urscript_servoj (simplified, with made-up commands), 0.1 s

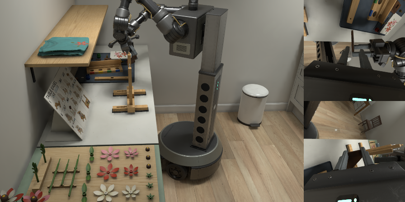R joints 95 -15 -127 68 15 63 -173, 364 216 977, -78 47 -42, -20 46 87, 40. L joints 136 2 131 135 64 24 11, 381 286 1026, 7 -57 -82, 56 -66 50, 31. Torso joints 709. Base. Camera -591 1862 1734, 39 -77 -51, -89 -45 1
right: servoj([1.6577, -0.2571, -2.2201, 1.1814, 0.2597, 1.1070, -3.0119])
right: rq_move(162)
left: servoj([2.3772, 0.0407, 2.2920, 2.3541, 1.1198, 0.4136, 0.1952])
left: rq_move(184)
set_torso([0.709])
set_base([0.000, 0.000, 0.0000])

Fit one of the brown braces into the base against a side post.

right: servoj([1.6558, -0.2573, -2.2213, 1.1797, 0.2601, 1.1075, -3.0132])
right: rq_move(184)
left: servoj([2.3365, 0.0474, 2.2977, 2.3952, 1.1108, 0.3097, 0.3427])
set_torso([0.710])
set_base([0.000, 0.000, -0.0004])
